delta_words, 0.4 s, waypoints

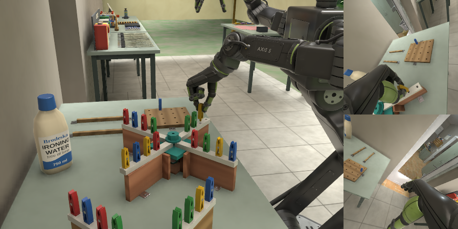R 175 81 1442, 0 100 0, -100 1 1, 96, tips 15 -12 123, 21 106 124, 4 106 125, -13 107 122, -28 104 102. L 90 327 865, -2 100 1, 83 2 -56, 0, tips 15 -37 124, 16 -58 125, 7 -45 63, -10 -43 56, -22 -41 51. Base. Camera 464, 0 38 93, 100 0 0

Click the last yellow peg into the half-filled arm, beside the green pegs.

R right 1 tipaway 0t500500500 L down 10 near 2 tipaway 1 ccw 1 tipleft 1t502483494i503516493m500500500r500500500l501500500 B500500500
